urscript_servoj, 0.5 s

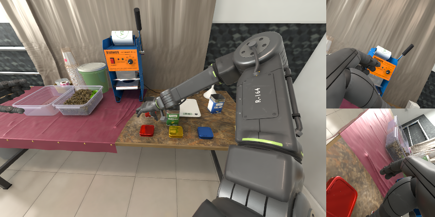R joints -31 129 4 111 -136 6 -130, 549 -339 107, 32 -18 -93, 78 61 15, 81, tips 13 -11 103, 20 89 104, 5 90 105, -9 33 56, -18 32 50. L joints 56 17 -18 87 95 -55 28, 588 24 350, -21 -97 -16, -88 25 -39, 81, tips 13 10 103, 18 -89 104, 3 -89 105, -11 -90 102, -24 -88 86. Torso joints 574. Camera 119 -60 513, 61 -55 -57, -67 -74 0
servoj([-0.5490, 2.2523, 0.0775, 1.9323, -2.3692, 0.1047, -2.2739]) # right
rq_move(0) # right
set_thumb([0.013, -0.011, 0.103]) # right
set_index([0.020, 0.089, 0.104]) # right
set_middle([0.005, 0.090, 0.105]) # right
set_ring([-0.009, 0.033, 0.056]) # right
set_little([-0.018, 0.032, 0.050]) # right
servoj([0.9712, 0.3009, -0.3144, 1.5253, 1.6576, -0.9552, 0.4902]) # left
rq_move(0) # left
set_thumb([0.013, 0.010, 0.103]) # left
set_index([0.018, -0.089, 0.104]) # left
set_middle([0.003, -0.089, 0.105]) # left
set_ring([-0.011, -0.090, 0.102]) # left
set_little([-0.024, -0.088, 0.086]) # left
set_torso([0.574])

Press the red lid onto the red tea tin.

servoj([-0.6765, 2.4193, 0.0830, 1.8594, -2.3819, 0.0515, -2.3057]) # right
set_thumb([0.013, -0.010, 0.103]) # right
servoj([0.9709, 0.3012, -0.3143, 1.5272, 1.6576, -0.9553, 0.4912]) # left
